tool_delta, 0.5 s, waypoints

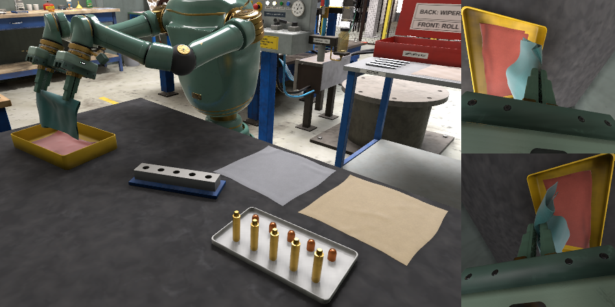R -606 298 1086, -26 87 -41, 49 49 72, 8. L -481 298 1000, -26 87 -41, -49 -49 -72, 2. Base. Camera 486, 0 44 90, 100 0 0

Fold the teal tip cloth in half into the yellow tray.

R505472545511499499496 L496527545489500499498 B500500500
